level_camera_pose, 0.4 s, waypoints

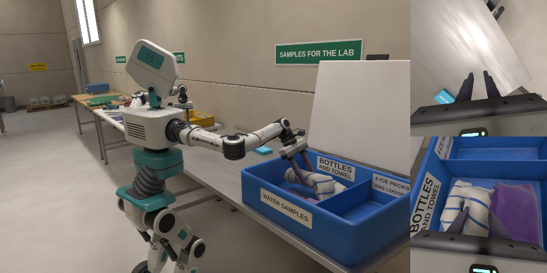R 420 574 1212, 39 87 -31, -83 19 -52, 57. L -177 505 2053, 0 100 0, -100 0 -3, 30. Base. Camera 687, -2 28 96, 100 7 0
R605643553539587469417519448057 L456626763500600500400500497030 B500500500

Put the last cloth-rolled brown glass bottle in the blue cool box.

R607650555540586469417520448048 L456626763500600500400500498030
